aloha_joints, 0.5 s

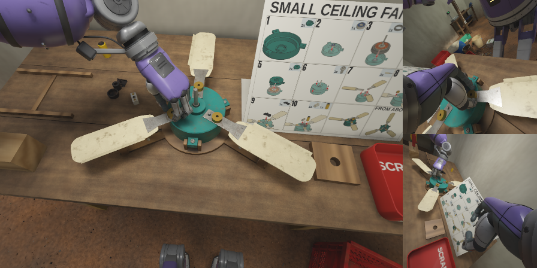R joints 96 104 -45 106 123 -80 -33, 364 -415 323, 0 0 -100, 74 67 0, 16, tips 17 25 106, 17 69 108, 6 44 74, -10 40 66. L joints 121 46 -108 102 126 -62 -79, 417 103 95, 0 0 -100, 51 86 0, 21, tips 15 -29 124, 24 -64 126, 6 -66 126, -10 -40 66. Torso joints 409. Base. Head 6 61. Camera 158 7 470, 48 5 -88, 10 -100 0
[2.107, 0.801, -1.893, 1.785, 2.205, -1.078, -1.386, 0.22, 0.015, -0.029, 0.124, 0.024, -0.064, 0.126, 0.006, -0.066, 0.126, -0.010, -0.040, 0.066, 1.677, 1.809, -0.787, 1.858, 2.139, -1.394, -0.582, 0.16, 0.017, 0.025, 0.106, 0.017, 0.069, 0.108, 0.006, 0.044, 0.074, -0.010, 0.040, 0.066, 0.409, 0.000, 0.000, 0.000, 0.097, 1.070]

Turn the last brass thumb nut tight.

[2.083, 0.676, -1.864, 1.654, 2.235, -1.315, -1.695, 0.04, 0.017, -0.048, 0.118, 0.022, -0.054, 0.122, 0.006, -0.056, 0.121, -0.010, -0.040, 0.062, 1.677, 1.808, -0.786, 1.857, 2.139, -1.395, -0.581, 0.17, 0.017, 0.025, 0.106, 0.017, 0.069, 0.108, 0.006, 0.043, 0.074, -0.010, 0.040, 0.066, 0.408, 0.000, 0.000, 0.000, 0.098, 1.069]
